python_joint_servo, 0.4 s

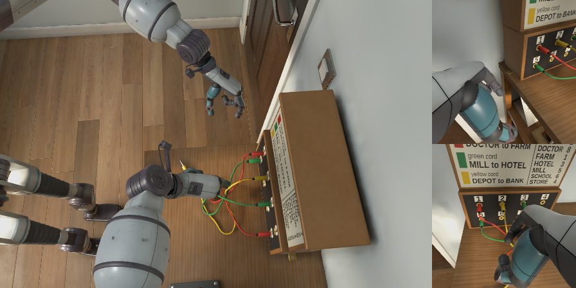R joints 101 31 -112 117 -147 65 -46, 634 63 130, 10 44 -89, 95 -30 -5, 14, tips 24 34 133, 26 82 135, 9 54 93. L joints 67 68 -75 100 77 -31 36, 684 310 73, -4 -46 -89, -100 7 0, 47, tips 22 -12 153, 21 -104 154, 9 -54 93. Torso joints 546. Base. Camera 649 -205 1078, 1 37 -93, 100 3 2
right.servo_j([1.761, 0.546, -1.950, 2.050, -2.566, 1.135, -0.810])
right.gripper.move(0.014)
right.move_thumb(0.024, 0.034, 0.133)
right.move_index(0.026, 0.082, 0.135)
right.move_middle(0.009, 0.054, 0.093)
left.servo_j([1.171, 1.183, -1.308, 1.753, 1.348, -0.533, 0.633])
left.gripper.move(0.047)
left.move_thumb(0.022, -0.012, 0.153)
left.move_index(0.021, -0.104, 0.154)
left.move_middle(0.009, -0.054, 0.093)
torso.move(0.546)
base.move(0.000, 0.000, 0.000)

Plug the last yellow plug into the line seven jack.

right.servo_j([1.768, 0.607, -2.018, 2.084, -2.639, 0.883, -0.984])
right.move_index(0.026, 0.083, 0.135)
left.servo_j([1.170, 1.182, -1.309, 1.753, 1.347, -0.533, 0.634])
left.move_middle(0.009, -0.055, 0.092)
